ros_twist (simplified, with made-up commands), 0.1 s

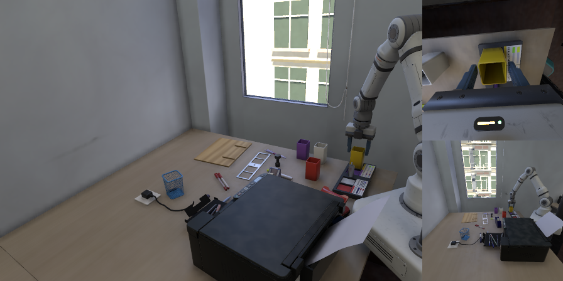R 511 -103 94, 0 1 -100, -78 -63 -1, 62. Base. Camera -523 786 785, 88 -19 -43, -26 -96 -9

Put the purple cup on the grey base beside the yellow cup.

twist: {linear: {x: 0.003, y: 0.010, z: 0.133}, angular: {x: 0.00, y: 0.02, z: -0.09}}
gripper: {position: 0.065}
cmd_vel: {linear: {x: 0.000, y: 0.000}, angular: {z: 0.00}}
